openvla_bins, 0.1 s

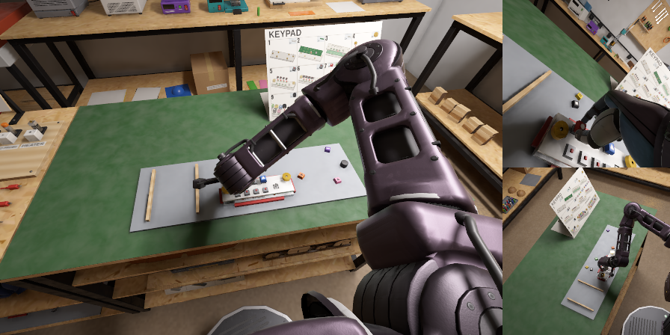R -43 34 605, 0 58 81, -2 -81 58, 5, tips 12 27 104, 13 52 105, 6 38 54, -9 35 48, -18 34 44. Base. Head -24 52. Camera 555, 0 -62 -78

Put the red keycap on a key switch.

128 128 129 128 128 128 0 128 128 128 128 128 128 128 128 128 128 128 128 128 128 128 128 128 128 128 128
